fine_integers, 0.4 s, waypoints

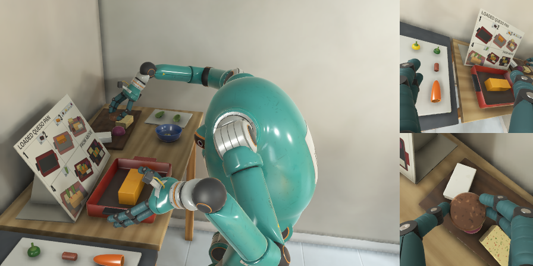R 577 -261 117, 52 39 -76, 70 -71 11, 46, tips 0 -32 145, 12 27 146, -12 35 147. L 271 476 254, 86 -35 -37, -19 -89 41, 126, tips 0 75 145, 12 -74 147, -12 -74 147. Base. Camera 2 1232 824, 12 -89 -45, -99 -16 3
57745,-26074,11729,-25685,-11198,-10079,4621,0,-3239,14531,1151,2669,14574,-1152,3514,14687,27104,47628,25417,22736,827,14051,12610,0,7510,14547,1151,-7410,14652,-1152,-7410,14652,0,0,0

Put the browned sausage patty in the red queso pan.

50803,-13122,12211,-21668,-15954,-8859,3083,0,-2634,14420,1152,2617,14509,-1151,2555,14533,27108,47624,25383,22740,828,14043,12610,0,7515,14544,1152,-7410,14652,-1151,-7410,14652,-9,-1,1
